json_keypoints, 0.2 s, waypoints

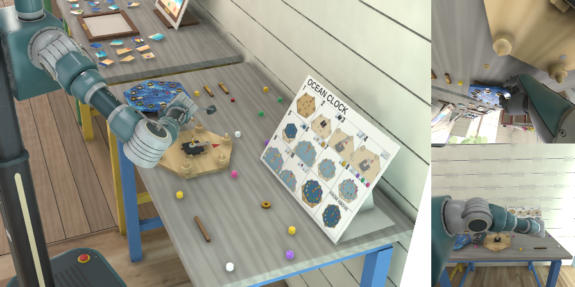R 448 -86 72, 42 91 5, -16 12 -98, 0, tips 18 54 118, 21 99 126, 6 40 64, -12 105 122, -21 38 54. Base. Camera -460 -1565 1049, 50 67 -55, 81 -59 0
{"arm": {"points": [398.1, -195.3, 66.9, 449.7, -87.6, 82.3, 446.6, -85.2, 62.4], "thumb": [18.3, 54.1, 118.2], "index": [20.7, 98.8, 125.5], "middle": [5.6, 40.0, 63.8], "ring": [-12.4, 105.4, 121.6], "little": [-20.6, 38.0, 54.5]}, "base": [0.0, 0.0, 0.000]}

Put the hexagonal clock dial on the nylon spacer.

{"arm": {"points": [401.0, -186.7, 59.1, 451.8, -78.7, 74.7, 448.5, -76.1, 55.2], "thumb": [18.4, 54.7, 117.6], "index": [20.6, 98.3, 125.6], "middle": [5.4, 40.4, 64.0], "ring": [-12.5, 105.0, 121.5], "little": [-20.5, 38.0, 54.4]}, "base": [0.0, -0.1, 0.000]}
